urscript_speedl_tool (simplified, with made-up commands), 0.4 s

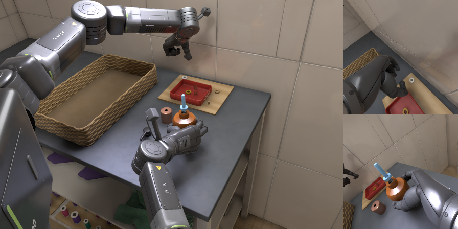R -1 579 664, -8 42 91, 100 0 8, 64, tips 16 8 124, 24 87 125, 6 88 125, -10 43 56, -22 42 51. L 3 535 1016, 18 97 16, 66 0 -75, 20, tips 16 -23 106, 17 -72 107, 6 -43 74, -10 -40 66, -21 -39 59. Base. Camera 1472, -4 63 78, 100 7 0

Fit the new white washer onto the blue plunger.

right: speedl(in_tool([0.000, 0.000, 0.000, 0.00, 0.00, 0.00]), a=5)
right: rq_move(124)
right: set_thumb([0.000, 0.000, 0.000])
right: set_index([0.000, 0.000, 0.000])
right: set_middle([0.000, 0.000, 0.000])
right: set_ring([0.000, 0.000, 0.000])
right: set_little([0.000, 0.000, 0.000])
left: speedl(in_tool([-0.013, -0.018, 0.151, 0.00, 0.02, -0.03]), a=5)
left: rq_move(202)
left: set_thumb([0.000, 0.000, 0.000])
left: set_index([0.000, 0.000, 0.000])
left: set_middle([0.000, 0.000, 0.000])
left: set_ring([0.000, 0.000, 0.000])
left: set_little([0.000, 0.000, 0.000])
set_base([0.000, 0.000, 0.000])
